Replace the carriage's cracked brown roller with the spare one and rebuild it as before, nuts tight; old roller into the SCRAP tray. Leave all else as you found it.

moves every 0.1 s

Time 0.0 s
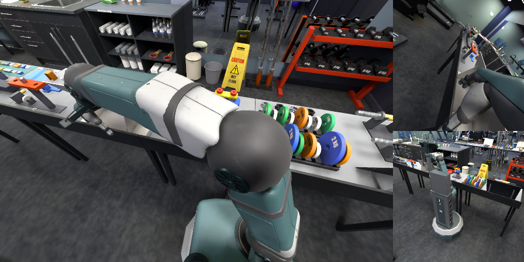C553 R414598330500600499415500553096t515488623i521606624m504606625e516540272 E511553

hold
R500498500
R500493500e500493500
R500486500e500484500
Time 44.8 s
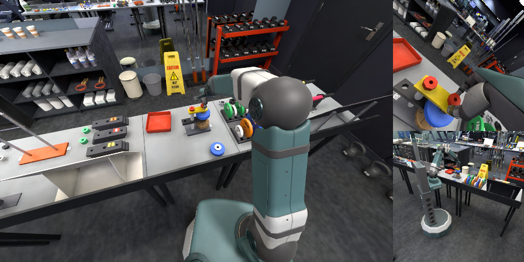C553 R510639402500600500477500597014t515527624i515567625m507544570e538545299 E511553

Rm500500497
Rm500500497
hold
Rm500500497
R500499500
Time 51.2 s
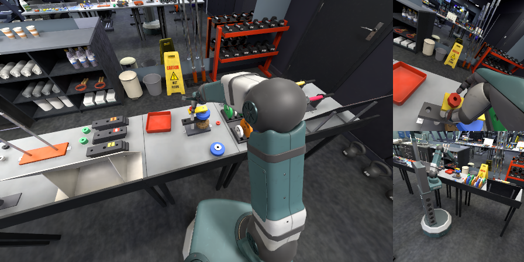C553 R494641397474597501502500600028t515517625i515576625m506544574e534545297 E511553

hold
hold
Rt500505500i500496500
Rt500504500i500496500
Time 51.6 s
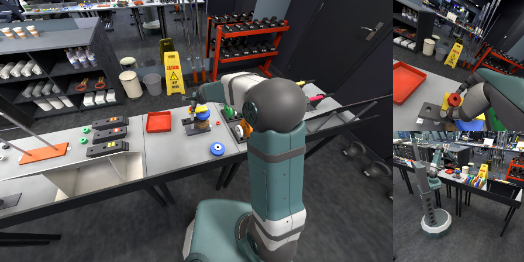C553 R494641397474597501502500600018t515524625i515571625m506544574e534545297 E511553

Rt500505500i500496500
Rt500505500i500495500
Rt500502500i500501500
Rt501510497i501490497m500500499
Rt502520494i503480494m500500497
Rt503528490i504472490
Rt503527490m500500497
Rm500500497
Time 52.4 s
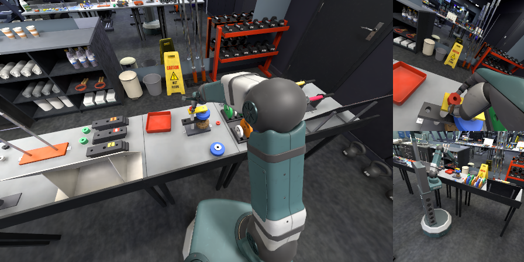C553 R494641397474597501502500600012t515529624i515567625m506544571e534545296 E511553

Rt504527490m500500497
R499500500t503520493i504480494m500500497
R499499500500499499500t502517494i503482495m500500497
R498499500500494495500t502520493i503480494m500500497
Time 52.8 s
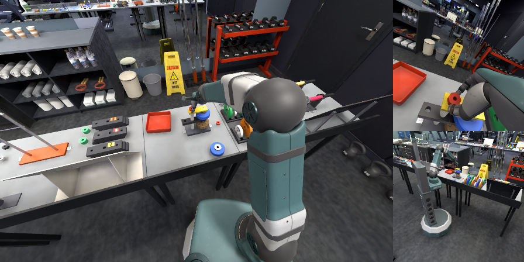C553 R494641397475597501501500600012t515529624i515568625m506544567e534545297 E511553

R497499501500489492500t502519494i503481494m500500497
R497499501501487490500t502518495i503482495m500500497
R498499500501487490500i503481494m500501498
R498499500501487490500t502522493i503479493
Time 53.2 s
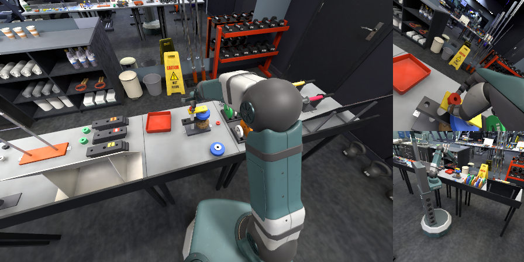C553 R494641397488599498484500599013t515528624i515567625m506544563e533545298 E511553

R498500500502487491500t501515496i503486496m500501499
R498499499503487491500t500512496i502488497
R498499499503487491500
R498500499503486491500t500512497
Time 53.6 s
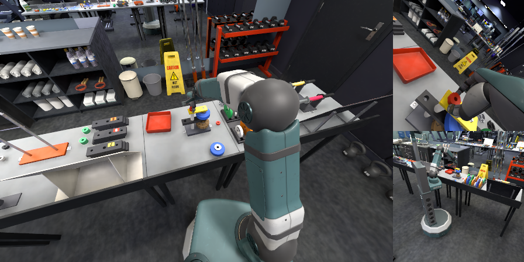C553 R494641397502600501465500594013t516528624i515568625m506545562e532546298 E511553

R498500499504486491500
R498500499504487492500
R498500498504488492500
R499500499503492495500
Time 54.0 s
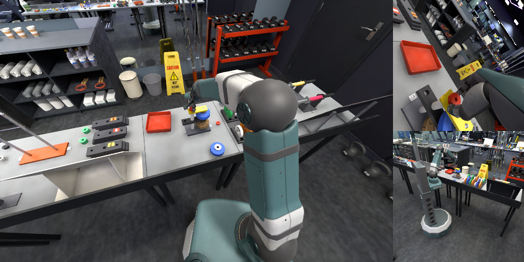C553 R494641397513599508447500585013t516528624i515568625m506545562e532546298 E511553

hold
Rt499512497
hold
R500499500t500509498i502491498
